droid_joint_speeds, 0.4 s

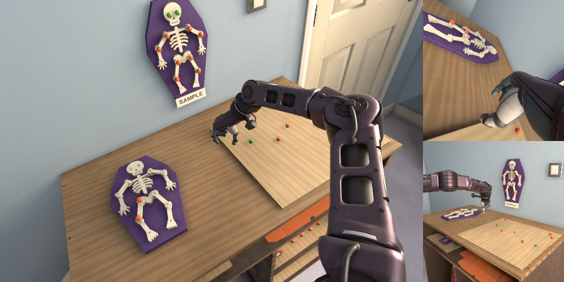R joints 68 110 -87 68 133 -50 -51, 258 -659 94, 0 1 -100, 99 -11 0, 26, tips 12 13 104, 13 65 105, 5 37 62, -8 34 55, -17 32 50. Torso joints 605. Base. Camera 173 -108 640, 17 -70 -69, -99 -10 -13

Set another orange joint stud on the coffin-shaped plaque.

[0.22, 0.04, -0.37, -0.43, 0.23, -0.05, -0.22, 0.68, 0.000, 0.000, 0.000, 0.000, 0.000, 0.000, 0.000, 0.000, 0.000, 0.000, 0.000, 0.000, 0.000, 0.000, 0.000, 0.000, 0.000, 0.000, 0.000]
